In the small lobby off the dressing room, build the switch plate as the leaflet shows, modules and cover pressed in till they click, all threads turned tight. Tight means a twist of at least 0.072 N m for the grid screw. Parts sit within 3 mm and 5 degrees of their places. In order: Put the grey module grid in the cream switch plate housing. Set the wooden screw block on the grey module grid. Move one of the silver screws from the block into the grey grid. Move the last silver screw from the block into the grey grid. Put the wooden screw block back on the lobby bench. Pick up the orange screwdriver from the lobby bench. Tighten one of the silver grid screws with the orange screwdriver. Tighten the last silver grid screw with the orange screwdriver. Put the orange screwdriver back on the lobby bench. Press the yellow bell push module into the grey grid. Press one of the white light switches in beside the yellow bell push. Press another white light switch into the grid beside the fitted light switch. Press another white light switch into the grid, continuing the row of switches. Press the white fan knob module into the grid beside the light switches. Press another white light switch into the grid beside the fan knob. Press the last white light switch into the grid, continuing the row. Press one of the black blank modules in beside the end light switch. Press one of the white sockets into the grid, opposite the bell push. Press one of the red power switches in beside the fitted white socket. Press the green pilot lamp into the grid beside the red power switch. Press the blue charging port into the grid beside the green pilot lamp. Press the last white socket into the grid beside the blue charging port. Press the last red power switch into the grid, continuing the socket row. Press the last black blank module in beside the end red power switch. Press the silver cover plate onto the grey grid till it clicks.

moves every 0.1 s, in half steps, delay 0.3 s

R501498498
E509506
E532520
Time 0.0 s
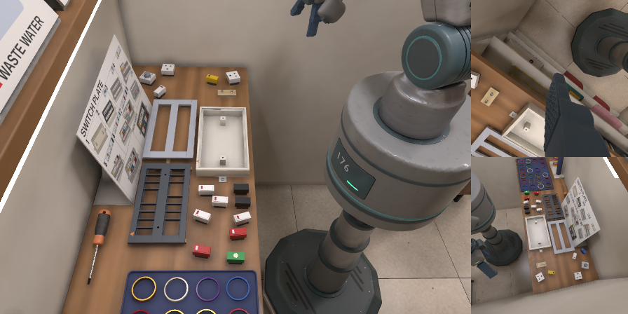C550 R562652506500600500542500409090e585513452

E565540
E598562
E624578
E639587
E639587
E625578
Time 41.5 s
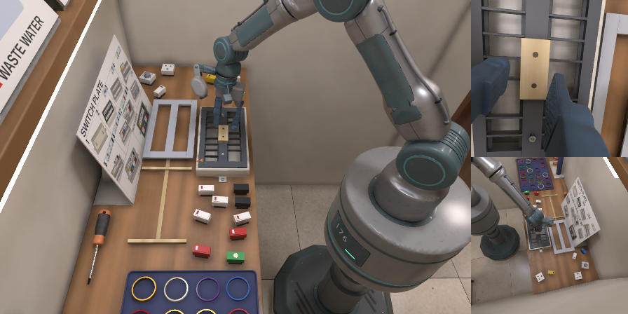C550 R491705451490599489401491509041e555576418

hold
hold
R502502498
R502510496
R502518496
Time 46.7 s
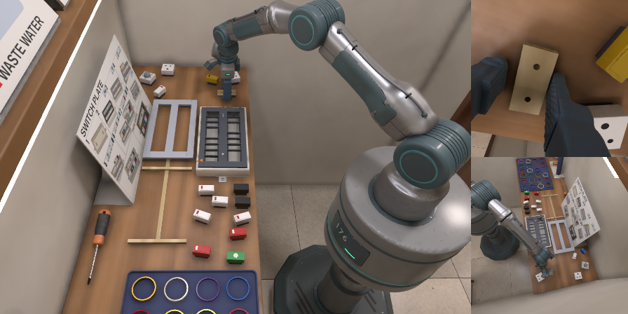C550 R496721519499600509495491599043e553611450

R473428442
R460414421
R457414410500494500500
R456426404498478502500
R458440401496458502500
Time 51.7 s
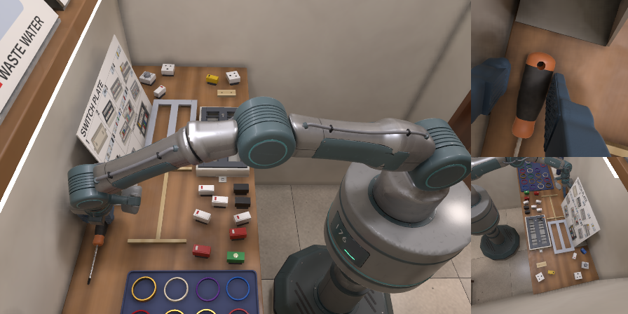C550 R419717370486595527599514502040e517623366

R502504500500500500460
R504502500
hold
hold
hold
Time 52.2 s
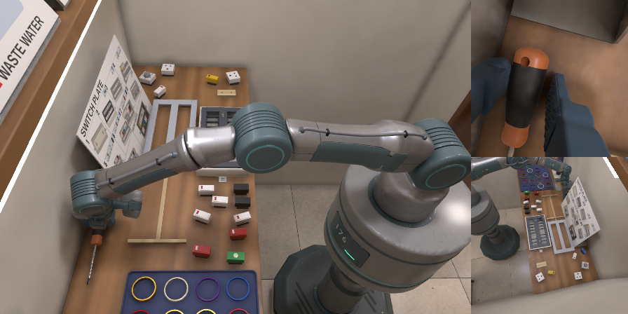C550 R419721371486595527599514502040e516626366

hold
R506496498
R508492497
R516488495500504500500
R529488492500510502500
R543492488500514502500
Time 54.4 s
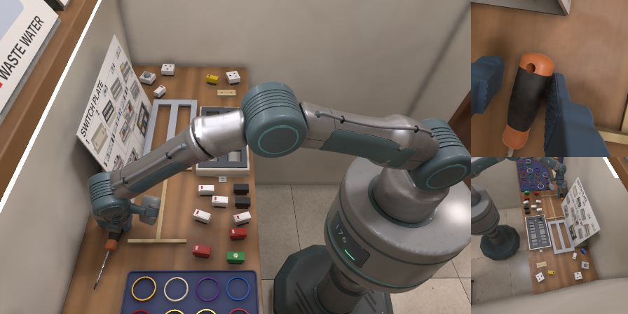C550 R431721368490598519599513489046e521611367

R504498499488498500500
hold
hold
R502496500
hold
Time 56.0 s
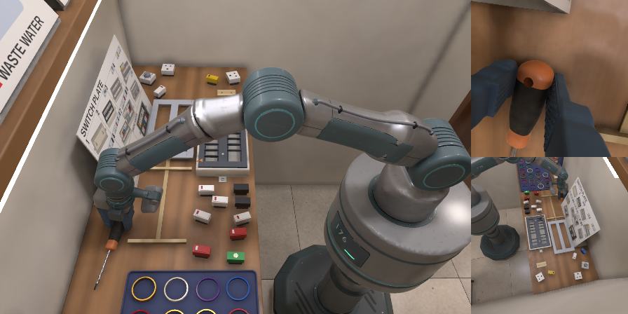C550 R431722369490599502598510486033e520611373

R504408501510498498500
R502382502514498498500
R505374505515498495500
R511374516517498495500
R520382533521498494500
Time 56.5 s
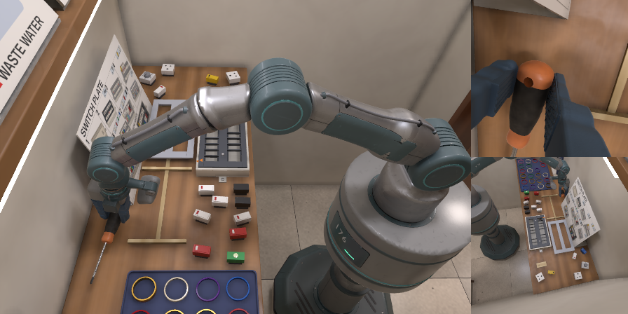C550 R431705369491599508599510488033e524602372

R536412563521498495500
R552446591521498495500
R561474612520498495500
R562488617520498495500
R564496615518498496500
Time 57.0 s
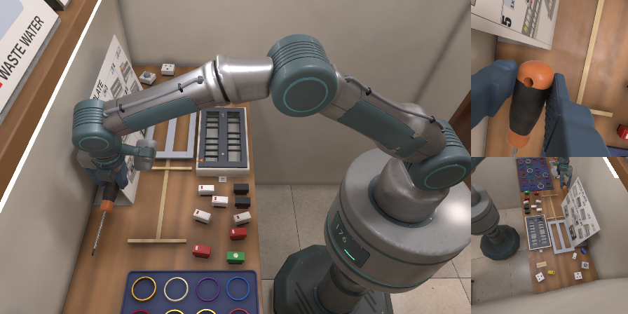C550 R437680382494597525599508492033e532589373

R565496613518498496500
R564496615520498496500
R563496616520498496500
R564496614518498496500
R565496614518496496500
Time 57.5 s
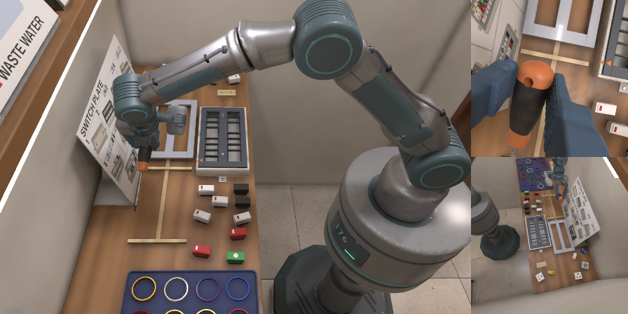C550 R453679412497592540600506495033e541579382

R564496615518496496500
R563496614520498497500
R563494612520498497500
R562496613518496497500
R563496613518496497500
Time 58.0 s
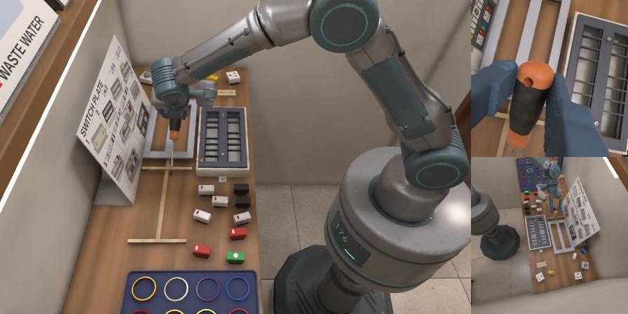C550 R468679443498584554600503498033e548573392

R563496614518498497500
R559496605518498498500
R552496594516496498500
R540496566512498500500
R525496541508500500500
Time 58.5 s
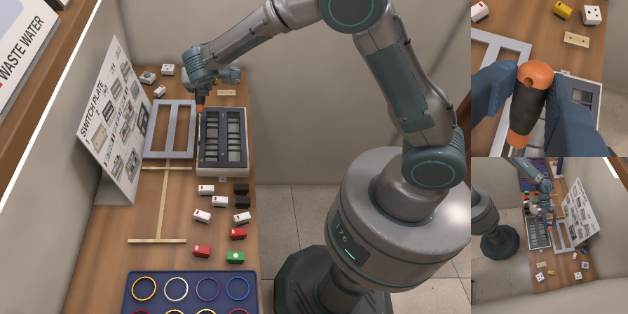C550 R483678472499575566600501501033e554570402

R512496518
hold
hold
hold
R504504496
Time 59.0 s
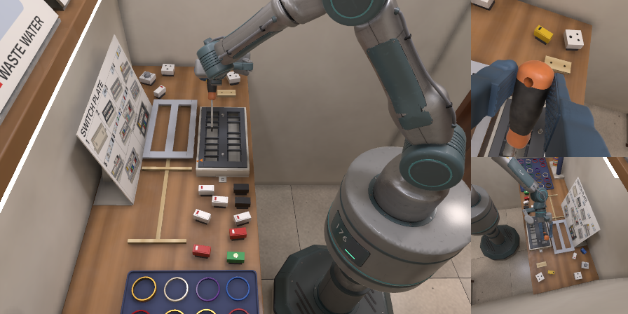C550 R489678483498571571600500502033e556570406

R502512492
R500518486
R501518482
R503506476494498500500
R505492472486498500500
R505482468480500501500
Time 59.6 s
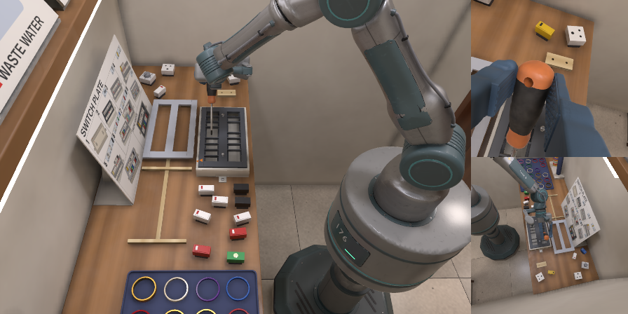C550 R488682480498571571600500502033e554572406

R503480466474500501500
R501478464472500501500
R503480464472500499500
R503480464472500499500
R503482464472502499500
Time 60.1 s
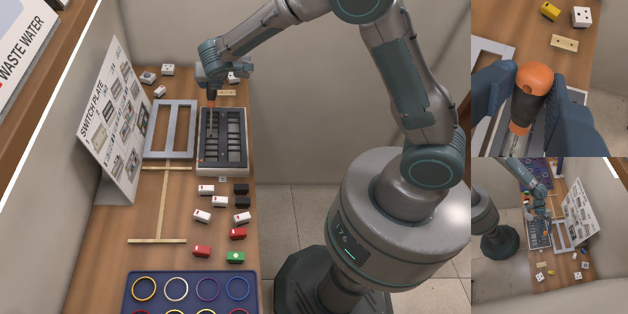C550 R489679472498581558600500503034e558568404

R503484462474502501500
R503484460474500501500
R505486458474500501500
R505488460474500499500
R501490460474500501500
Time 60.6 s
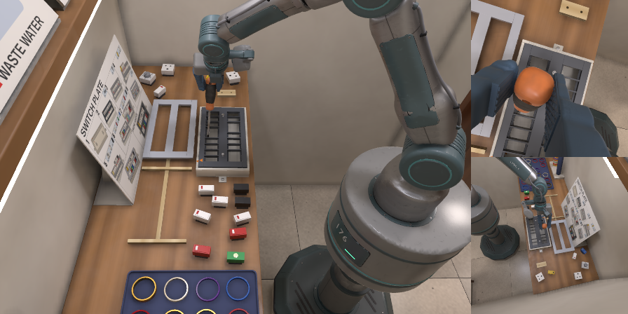C550 R489675463499593538600500503033e563565404

R499490458472500501500
R502492458472500503500
R502494458474500503500
R503496462476502503500
R503496466478502501500
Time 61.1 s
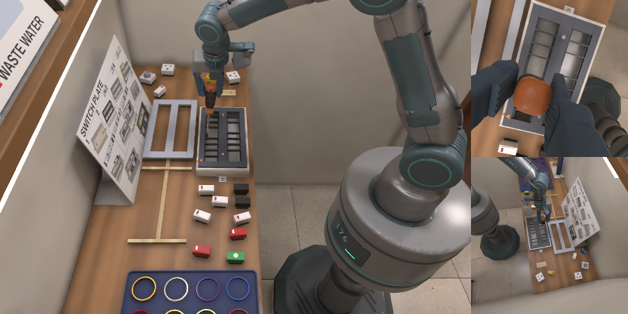C550 R489673452501599516600499503032e564564404

R503496476484500502500
R502496486488500502500
R504492496
R504488506
R504472508
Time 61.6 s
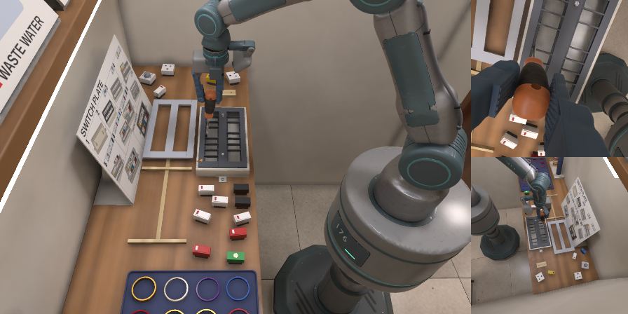C550 R489673445500600501600500502032e564564405

R506458502500498500500
R512454482502488500500
R523464461502476500500
R531478442500464500500
R538490432500458500500
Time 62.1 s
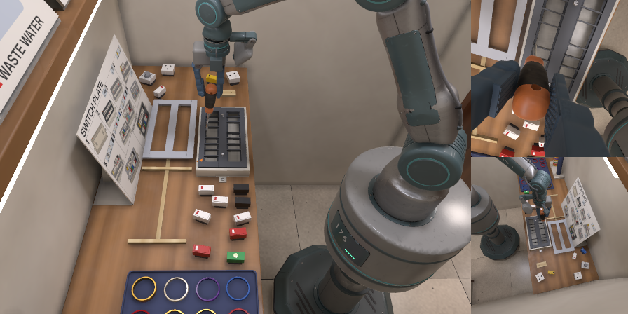C550 R490666445499600499600501506031e567562404

R537496431500458500500
R535496439498462499500
R527496454498472499500
R516496472498484499500
R509496486500492500500
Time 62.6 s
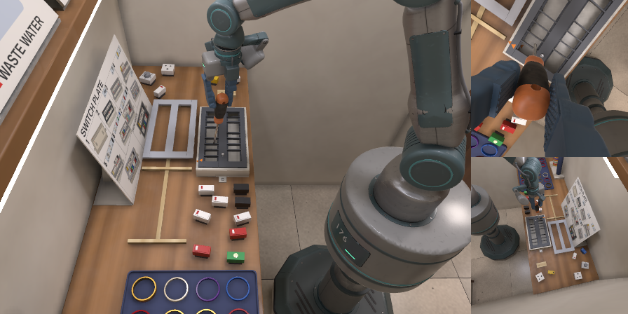C550 R499663429499600500592501540031e577555395

hold
hold
hold
R505504507499500497500
R508512515498500495500
R508516518498500495500
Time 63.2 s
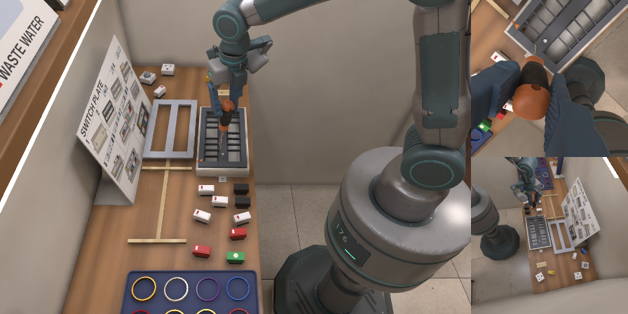C550 R501663425500600500588500547031e579554393

R509516516500500496500
R509514509
R505512503501500498500
R503510499
R503510499
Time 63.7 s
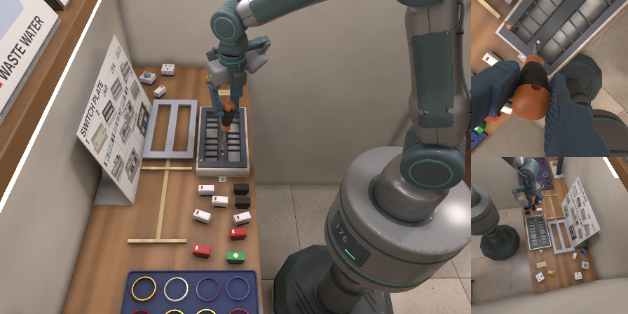C550 R502667429504600499588497547031e575556396

hold
hold
R503500499
hold
hold
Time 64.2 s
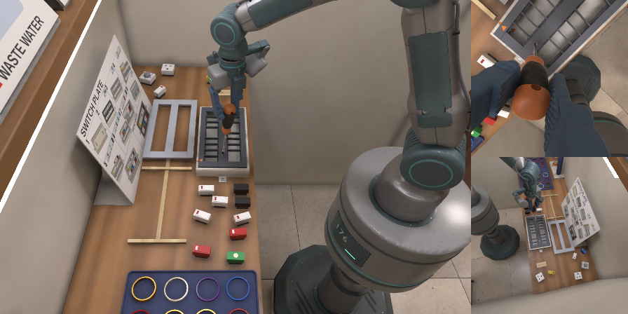C550 R502670430504600499588497547031e574557397

R504502497
R505504496500508500500
R505504487500550500500
R504504475500594500500
R500504470500616500500
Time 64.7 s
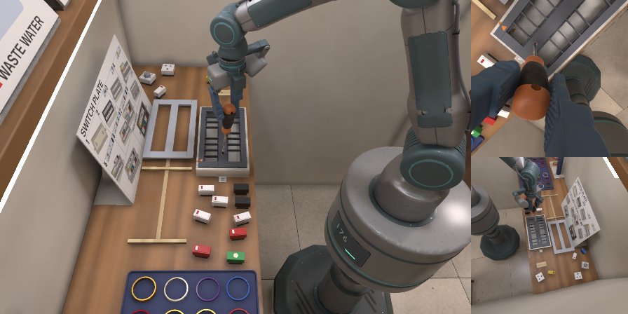C550 R502670430504600499588497547031e574557397

R495502471500620500500
R488502473498620500500
R483502478498620501500
R479502482496620502500
R475502487498620504500
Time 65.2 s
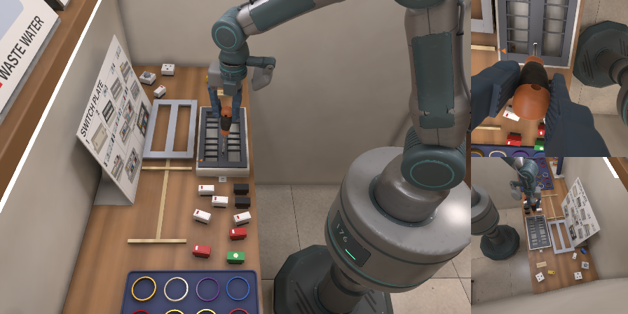C550 R501670424502600497592497462031e575556395

R473502492499620504500
R472502498499620502500
R474502507500620502500
R476502512500620504500
R482502519501622504500
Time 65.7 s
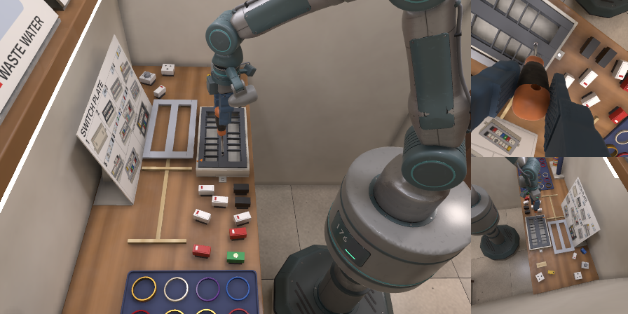C550 R495670420498600497509497400031e572557394

R484502523502622504500
R490502526502620503500
R496502527503620503500
R503502530501620503500
R509502529501620502500
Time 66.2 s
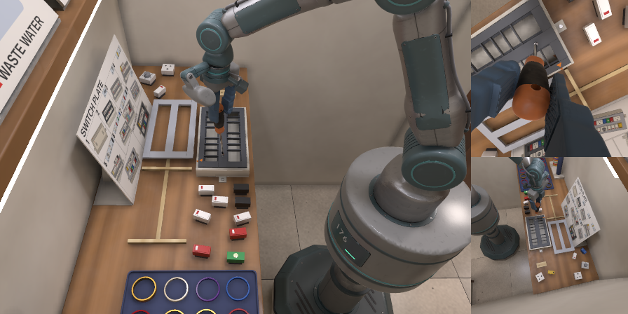C550 R489670425496600500415497447031e569559396

R515502526504620502500
R520502521504622501500
R525502518503622501500
R528502514503620500500
R530502508503620500500
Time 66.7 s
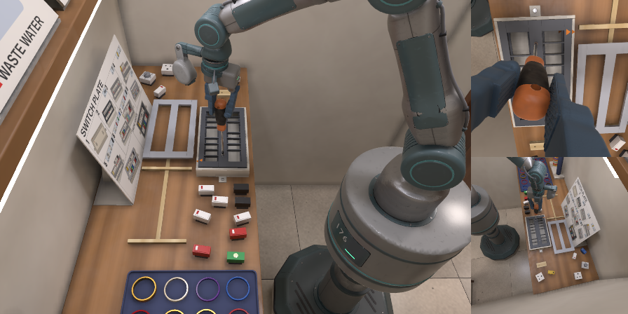C550 R490670432498600503413497550031e568560398

R530500503503612499500
R521494500502572499500
R508486499502522498500
R492486500502458500500
R482490498502410500500
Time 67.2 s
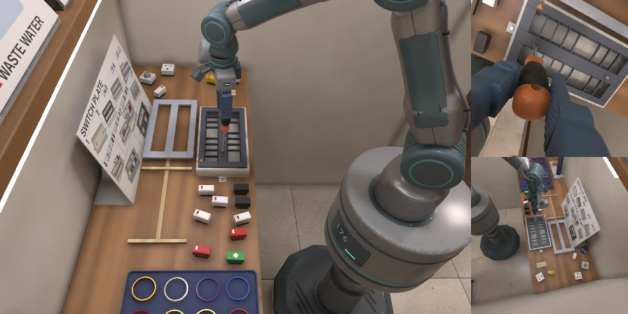C550 R496670434502600503499497600031e571559399

R477496494500388500500
R476498488500384500500
R479498484499382502500
R483496480499382501500
R488496477498384501500
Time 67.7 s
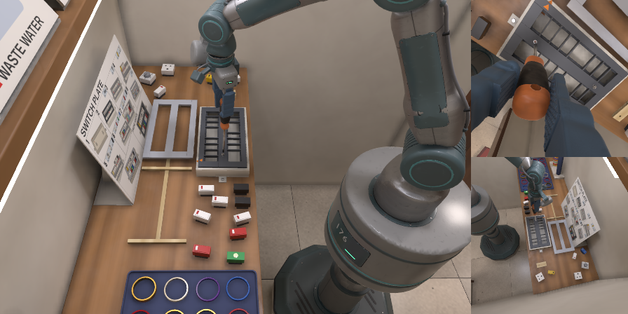C550 R492669434501600505443496582031e569559398

R492496473498384501500
R500496469498384500500
R504496470500382500500
R512496472500382500500
R516496475498382499500
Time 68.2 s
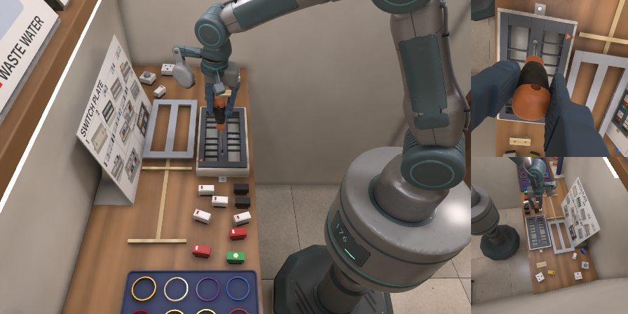C550 R488669428496600503401496490031e570559396

R521498479498382499500
R524498482500384500500
R529496487500384500500
R531496493500382500500
R532496500500382498500
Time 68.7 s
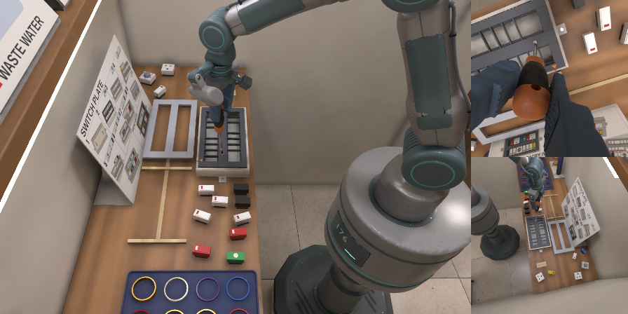C550 R491669421495600497462496408031e572557394

R529496507500382498500
R528498511500382500500
R526498515500382500500
R522496520501384499500
R517498523502392499500
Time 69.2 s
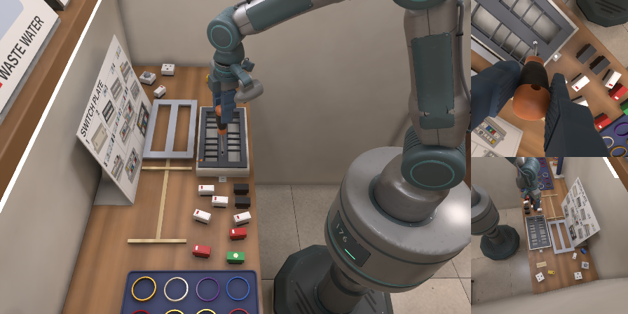C550 R498668421500600495563496422031e575556395

R510506516501430502500
R505510505500472502500
R504506498
hold
hold
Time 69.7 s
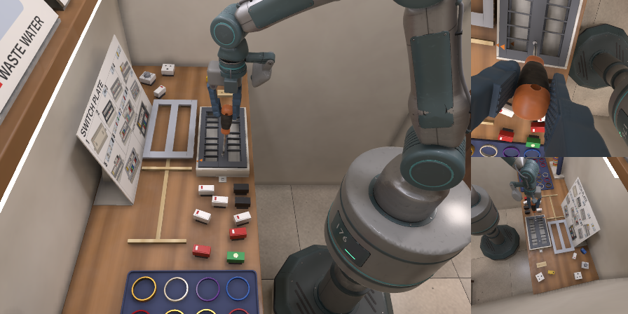C550 R502670426503600496600496495031e575556396

hold
R498502488500548498500
R491502478500596500500
R486502476500618500500
R481502479500618500500
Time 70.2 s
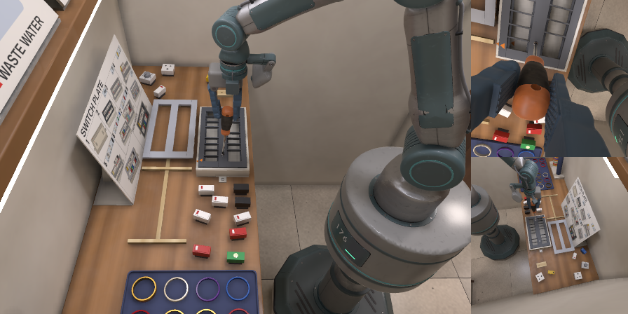C550 R502670426503600497600497493031e575556395

R479502485498620501500
R476502490499620501500
R474502495501620503500
R474502501501618503500
R475502509501618504500
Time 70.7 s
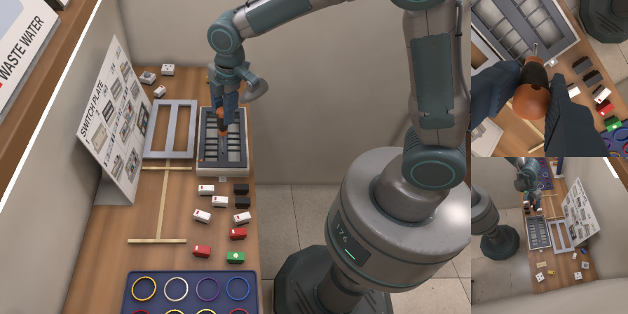C550 R497670421500600496543497410031e573557394

R477502514500620504500
R483502520501620504500
R485502522502620504500
R493502525503620503500
R497502528503620502500
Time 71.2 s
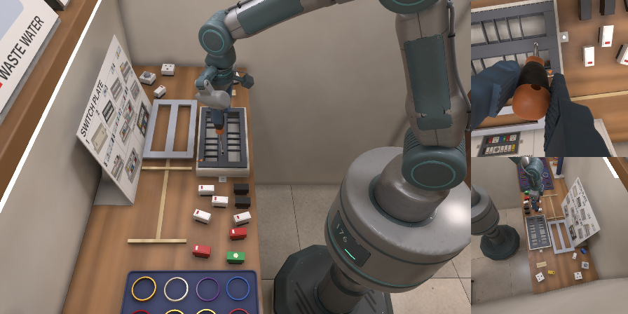C550 R490670422497600499442497419031e570559395

R505502528503620503500
R508502528504618503500
R514502526504618502500
R519502522504620501500
R525502517503620501500
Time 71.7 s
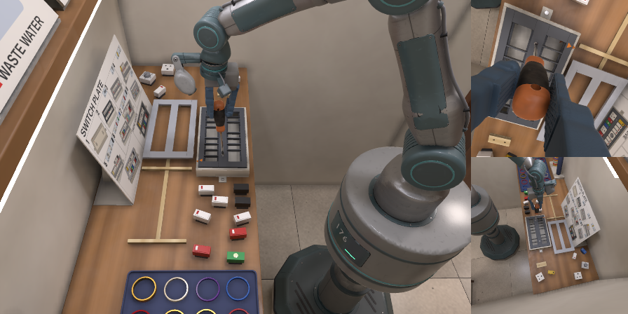C550 R489670429497600502401497512031e568560397

R528502514503620500500
R530502508503620500500
R529500502503612499500
R521494500504572499500
R508488499502520498500
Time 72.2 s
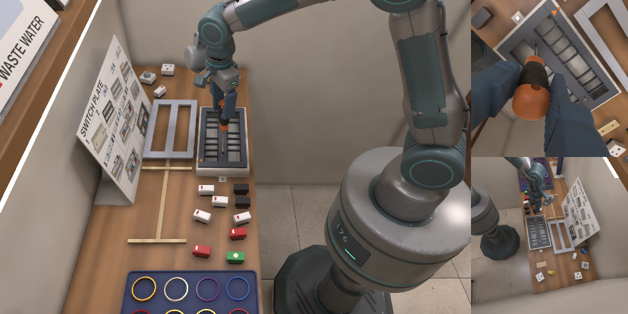C550 R494670434501600503463497593031e569559399

R492486500502458498500
R482492498502410500500
R477496494500388500500
R476496488497384501500
R479496484497384501500
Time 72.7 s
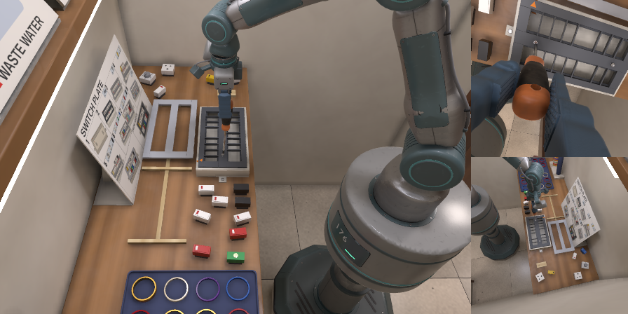C550 R495669434503600504482496598031e570559398

R483496480499382502500
R488496477500382503500
R492496473498384501500
R500496471500384500500
R504498470500382500500
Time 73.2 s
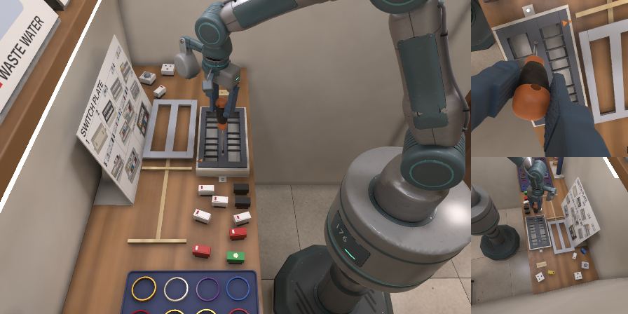C550 R489669431497600504405496531031e569559397

R512498472498382500500
R516496474498382499500
R521496479498382499500
R524496482500382500500
R527496488500384500500
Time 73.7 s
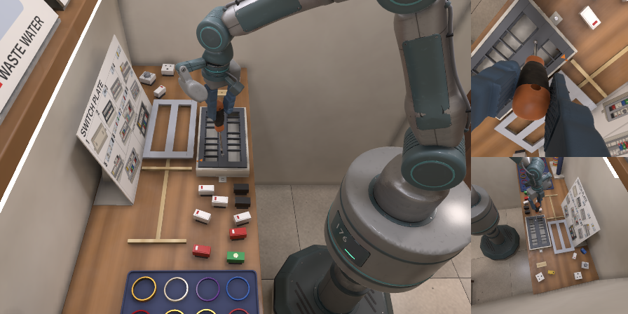C550 R489669424495600500427496432031e571558395

R531498493500384500500
R532498500500382498500
R529496506500382498500
R528496511500382500500
R526496515500382500500
